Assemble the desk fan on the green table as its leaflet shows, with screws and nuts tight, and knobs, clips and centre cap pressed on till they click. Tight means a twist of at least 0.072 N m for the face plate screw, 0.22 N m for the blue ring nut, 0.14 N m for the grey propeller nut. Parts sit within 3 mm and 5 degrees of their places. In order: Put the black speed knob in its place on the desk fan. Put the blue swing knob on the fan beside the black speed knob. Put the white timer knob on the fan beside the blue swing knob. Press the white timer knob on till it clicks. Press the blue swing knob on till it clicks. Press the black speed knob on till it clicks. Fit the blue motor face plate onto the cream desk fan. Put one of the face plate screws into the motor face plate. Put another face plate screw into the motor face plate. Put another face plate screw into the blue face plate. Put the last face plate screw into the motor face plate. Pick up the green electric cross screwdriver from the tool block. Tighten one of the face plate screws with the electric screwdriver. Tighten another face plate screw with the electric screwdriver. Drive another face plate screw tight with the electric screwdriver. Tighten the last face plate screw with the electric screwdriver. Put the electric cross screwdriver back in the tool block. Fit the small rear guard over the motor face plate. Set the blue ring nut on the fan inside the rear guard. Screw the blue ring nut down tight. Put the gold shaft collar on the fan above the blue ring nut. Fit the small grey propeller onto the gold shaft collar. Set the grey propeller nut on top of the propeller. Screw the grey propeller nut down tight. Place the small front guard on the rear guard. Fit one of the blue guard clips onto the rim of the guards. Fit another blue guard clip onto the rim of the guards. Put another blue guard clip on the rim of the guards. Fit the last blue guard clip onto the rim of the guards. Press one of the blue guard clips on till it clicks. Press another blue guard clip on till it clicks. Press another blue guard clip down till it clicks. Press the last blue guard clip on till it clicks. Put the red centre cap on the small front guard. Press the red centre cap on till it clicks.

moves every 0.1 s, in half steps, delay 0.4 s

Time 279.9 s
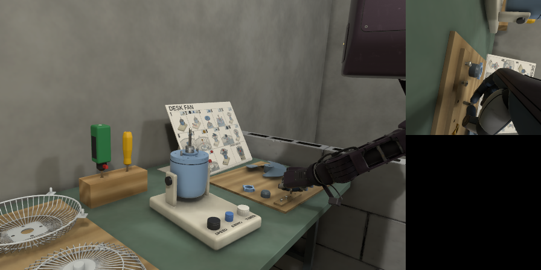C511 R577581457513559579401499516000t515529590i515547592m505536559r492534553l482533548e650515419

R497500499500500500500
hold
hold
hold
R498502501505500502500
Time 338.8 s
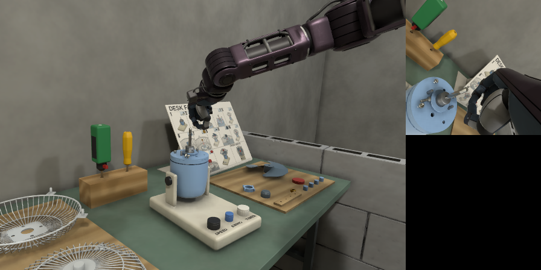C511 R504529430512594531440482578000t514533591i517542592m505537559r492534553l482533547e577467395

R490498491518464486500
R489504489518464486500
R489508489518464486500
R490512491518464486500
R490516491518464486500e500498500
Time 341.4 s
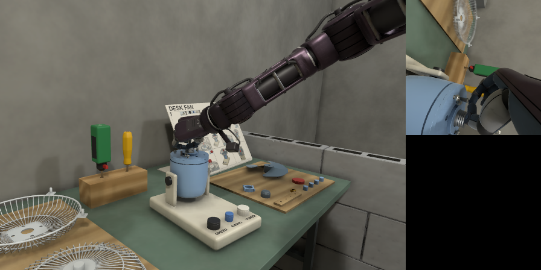C511 R495543427489564576401500486000t514533591i517542592m505537559r492534553l482533547e577473394

R500504500
R499504498
hold
hold
R501500497
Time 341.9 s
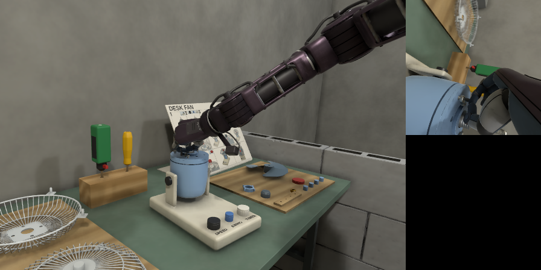C511 R495545428489565576401500485000t514533591i517542592m505537559r492534553l482533547e576475393

hold
R501502497
hold
R501498497
Ri500498499
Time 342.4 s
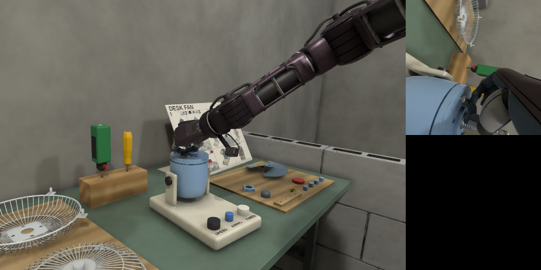C511 R495545428489564576401500485000t514533591i517542592m505537559r492534553l482533547e576475393

hold
hold
hold
hold
hold
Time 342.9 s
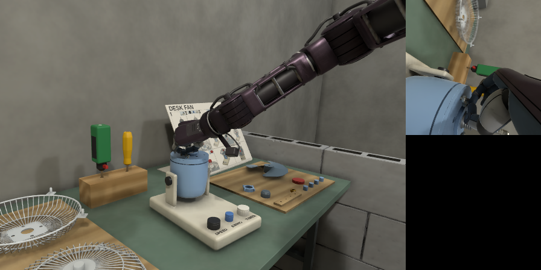C511 R496545428489564576401500485000t514533591i516542592m505537559r492534553l482533547e576475393

R499500498
hold
R501500497
R505500496
R507500495
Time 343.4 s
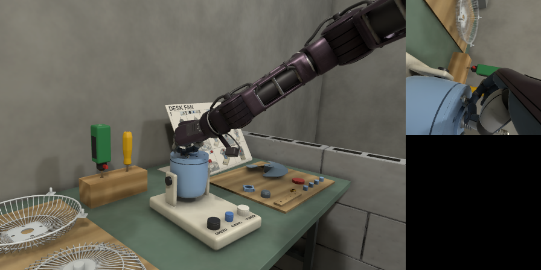C511 R495545428489564576401500486000t514533591i516542592m505537559r492534553l482533547e576475393

R507500495
R507500495
R504500494t500501499i500499499
R507500495
hold
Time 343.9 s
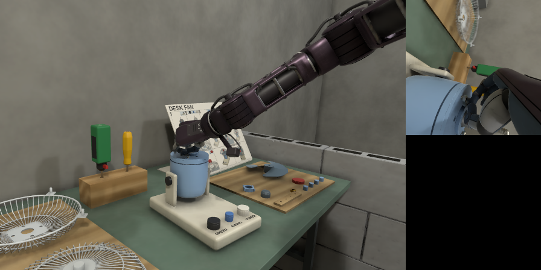C511 R496545427489564576401500486000t514533591i516542592m505537559r492534553l482533547e577475393

R507498497
R507498497t500502499i500498499
hold
hold
Rt501502499
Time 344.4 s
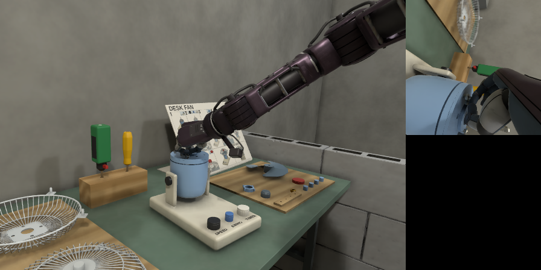C511 R498546427489564576401500485000t514533590i516542592m505537559r492534553l482533547e578475394

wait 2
R497494497504506500500i500499499
R495492498507510501500t501500500i500502500m500500501r500500501l501500501
R491492499509514501500t500498500i499505500m500500502r500500502
R489494500509514501500t500497500i499506500m500499503
R489496500509512501500m500500502r500500502l500500502
R493498499506510499500
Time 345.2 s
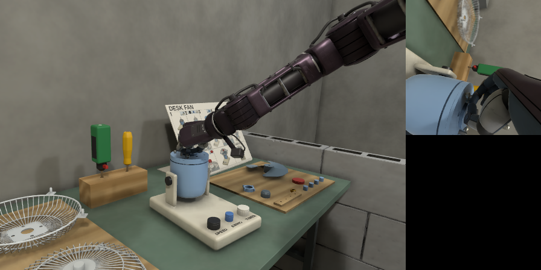C511 R498545427490563577401500488000t515533590i516543591m505537559r492534553l482533547e578476394

hold
R499500498
R501504497
hold
hold
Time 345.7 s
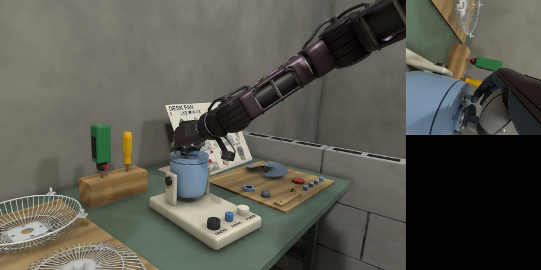C511 R496544428498559581400500497000t515530590i515549592m505537562r492534555l482533550e574477392

R499500498
hold
hold
hold
hold
hold
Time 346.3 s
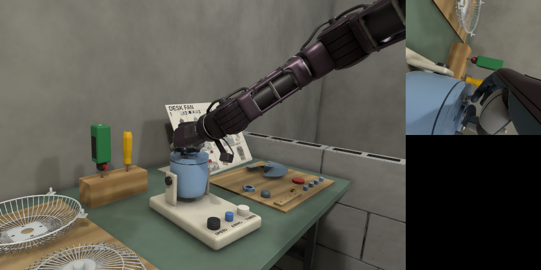C511 R496545428498559581400500498000t515530590i515549592m505537562r492534556l482533550e574478392

R500498496
hold
hold
R501498497
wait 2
R501500497
R501502497
R503504497
R501502497
R501502497
R503500497501496502500
R505500496501494502500
R509498496500492500500
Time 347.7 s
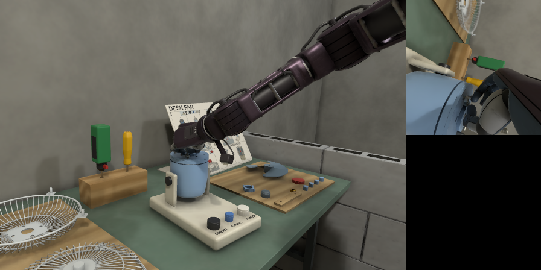C511 R497546427498559581400500498000t515530590i515549592m505537562r492534556l482533550e574478392

R507498497500490500500
R507498497500490500500
R507498497500490500500
R509498496500490500500
R508498494500488500500
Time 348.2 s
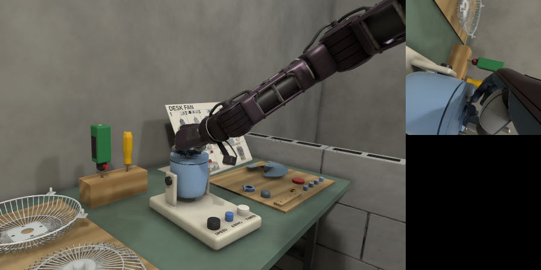C511 R498546427495559581400500494000t515530590i515549592m505537562r492534556l482533550e577478392

R507498497500488500500
R506498498
R504500498500496500500
hold
hold
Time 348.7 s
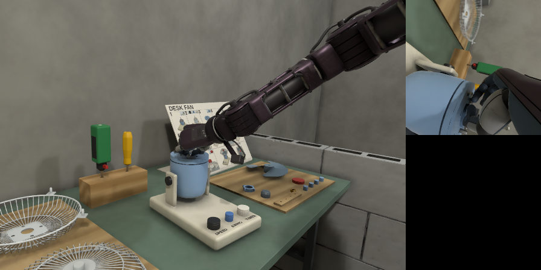C511 R499546427488559580401500485000t515530590i515549592m505537562r492534556l482533550e581478393

hold
hold
R501498497
R503498497
R506498498
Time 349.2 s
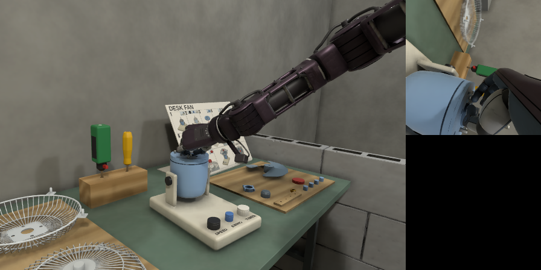C511 R500546427485559580402500482000t515530590i515549592m505537562r492534556l482533550e581478394

R507498497
R507498497
R507498497
R507498497
R508498499
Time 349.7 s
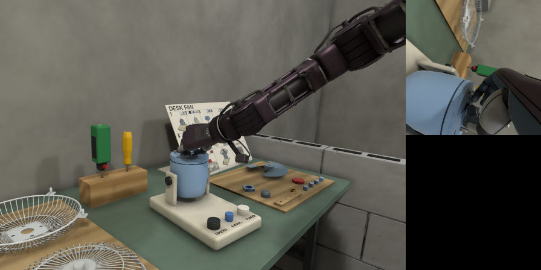C511 R500546427486559580402500482000t515530590i515549592m505537562r492534556l482533550e582478394

R508498499e505494502
R508498499e505494502
R508498499e505496502
R508498499e507498501
R508500499
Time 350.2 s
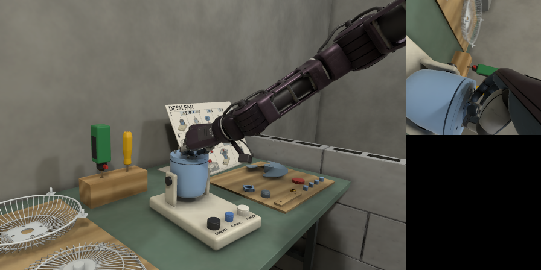C511 R502546427485559580402500482000t515530590i515549592m505537562r492534556l482533550e584477394

hold
hold
hold
hold
hold
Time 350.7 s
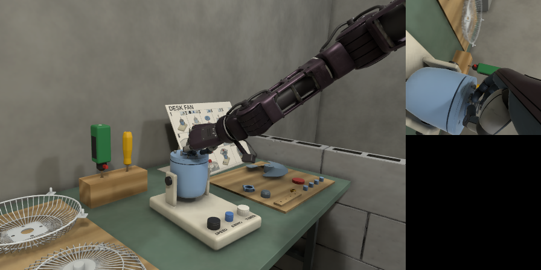C511 R504546427485559580402500482000t515530590i515549592m505537562r492534556l482533550e585477394

R504498498
R506498499
R506500499
R506500499
R508498499
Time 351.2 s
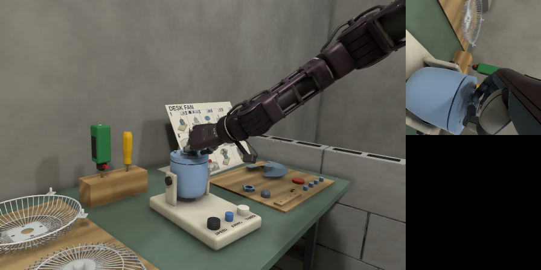C511 R504546427485559580402500482000t515530590i515549592m505537562r492534556l482533550e585477394

R509498501
R509498501
R506498499
R504498498
R502498499
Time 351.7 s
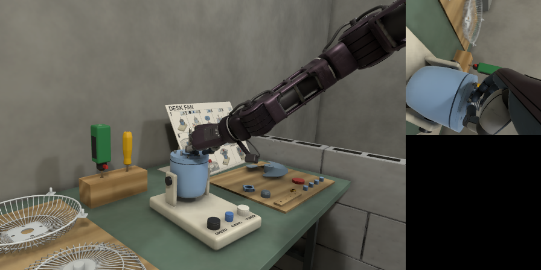C511 R506546427486559580402500482000t515530590i515549592m505537562r492534556l482533550e587476395

R502496499
R501494497
R498492496
R497492497
hold
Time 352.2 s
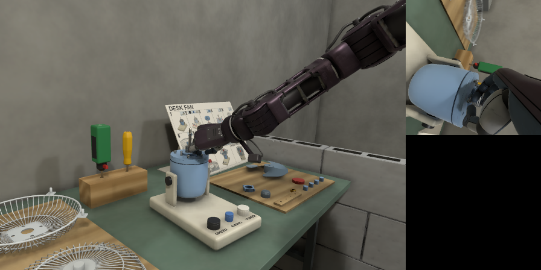C511 R507546428486559580402500482000t515530590i515549592m505537562r492534556l482533550e588476395

R499496498
R501498497
hold
Rt500496500i500503500
R499490498499504503500
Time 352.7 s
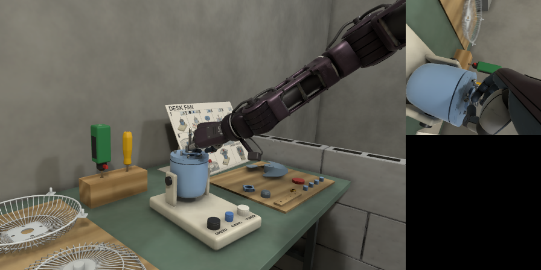C511 R507545428485559580402500482000t515530590i515549592m505537562r492534556l482533550e588476395

R498478496495508504500
R498478496489516511500
R500488496482524514500
R500496496479532518500
R499498494479532518500
R498500494480532519500
R498500496478532520500e495506498
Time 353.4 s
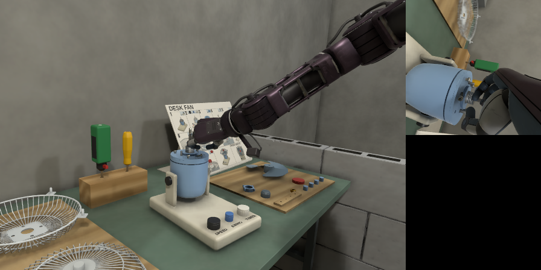C511 R507542428488562578401495489006t514526590i515552592m505537562r492534556l482533550e589475395

R500500496478534520500
R500498496477534518500
R500498496477534518500
R500498496477532518500
R500500496480532519500
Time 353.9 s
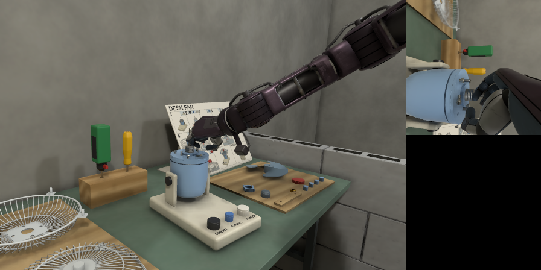C511 R507543427497574567404480517006t514526590i515552592m505537562r492534556l482533550e587477395

R501500497480534519500
R501500497480534519500
R501500497477534518500
R499500498477532518500
R499498498477532518500e493502499
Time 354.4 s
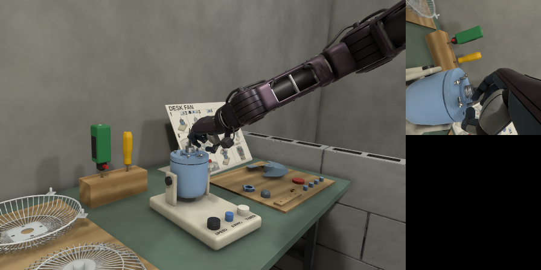C511 R507543426501585553416472547006t514526590i515552592m505537562r492534556l482533550e586480394

R499500498478532520500
R500498500480534519500
R502502499479534518500
R500500500477532518500
R500500500477532518500
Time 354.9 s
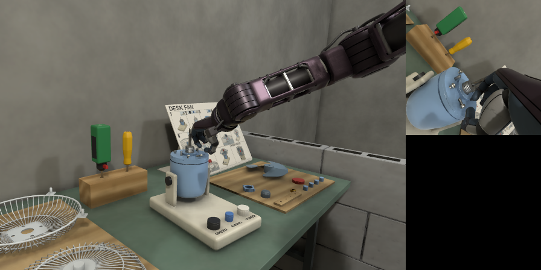C511 R507544426499593536437472572006t514526590i515552592m505537562r492534556l482533550e585481393

R500500500478532520500
R500500500480534519500
R500500500480534519500e495502498
R500500500479532518500
R500500500479530518500
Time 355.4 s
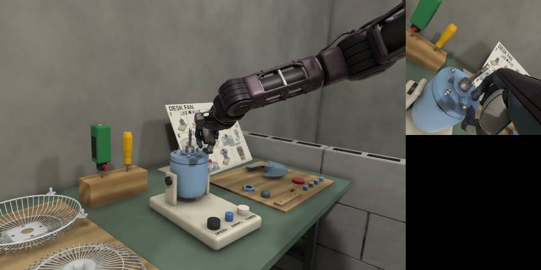C511 R507544426492598520463479591006t514526590i515552592m505537562r492534556l482533550e584484392

R502502499481528517500
R501502497484524513500
R501504497489518509500
R499508498492512508500
R499510498495506504500
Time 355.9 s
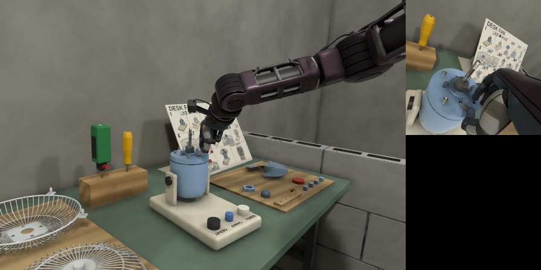C511 R507545426480598506491492599006t514526590i515552592m505537562r492534556l482533550e583485391

R499508498
R501504497
hold
hold
hold
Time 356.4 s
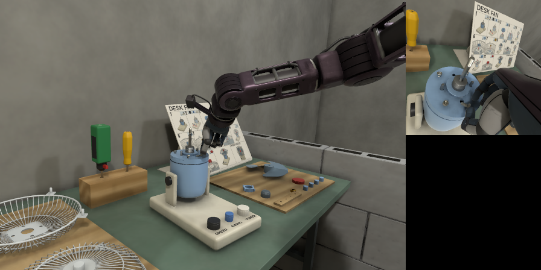C511 R507547426474597501503500600006t514526590i515552592m505537562r492534556l482533550e582486391

hold
R497502499500498500500
R497504499500496500500
R497506499
R499504498
hold
R501502497
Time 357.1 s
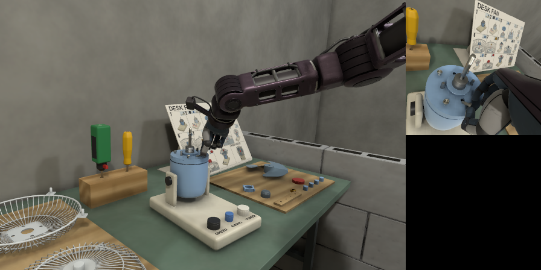C511 R506547426474597501502500600006t514526590i515552592m505537562r492534556l482533550e582487391

hold
R501502497
hold
hold
hold
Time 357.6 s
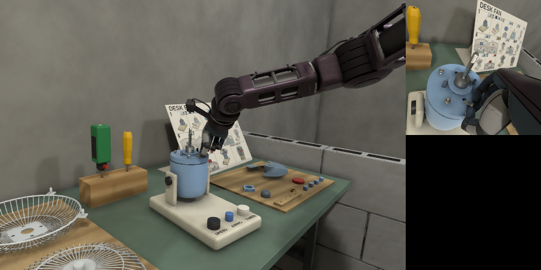C511 R506549426474597500501500600006t514526590i515552592m505537562r492534556l482533550e582487390

Rt500506500i500495500
hold
Ri500495500
Rt500498500i500499500
Rt500499499i500498499r500500499l500500499
Rm500500498r500500498
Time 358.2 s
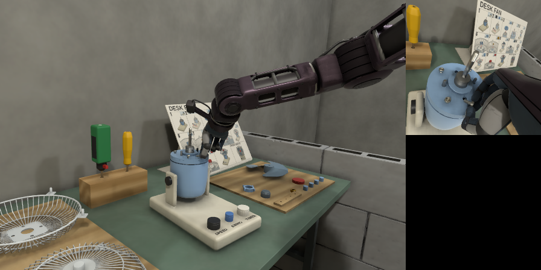C511 R506549426474597500501500600000t514530590i515549592m505537562r492534556l482533550e582487390

Rt500502499l500500498
Rm500500498r500500498
hold
R499496498
R499494498
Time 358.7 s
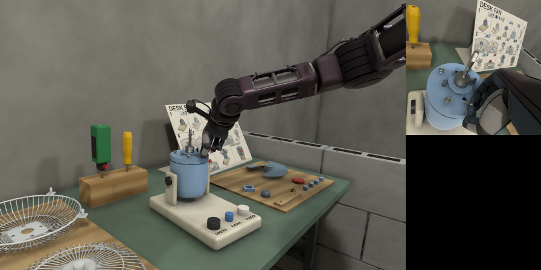C511 R506549426474597500501500600000t514529590i515548592m505537560r492534554l482533549e582487390

hold
Ri500498499m500500499
hold
hold
R501494497501486491500
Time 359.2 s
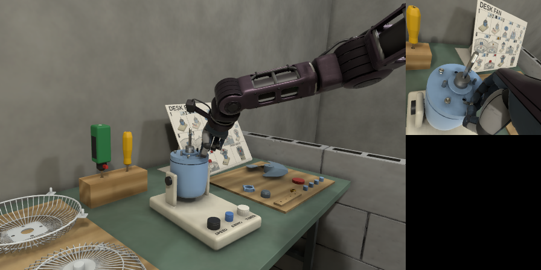C511 R506548426474597500501500600000t514530590i515548592m505537560r492534553l482533548e582487390

R504490498503474481500
R506488498503464477500
R506490498504464474500
R504492498505464476500e495476509
R504492498507464475500
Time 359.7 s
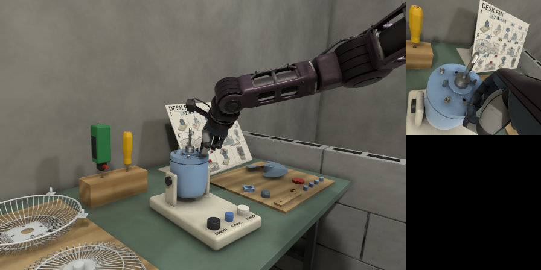C511 R507548426479598499494500600000t514530590i515547591m505537559r492534553l482533548e582486391

R504492500508464477500
R504492498510464476500
R504494500510464476500
R502494499512464477500
R502496499513464479500
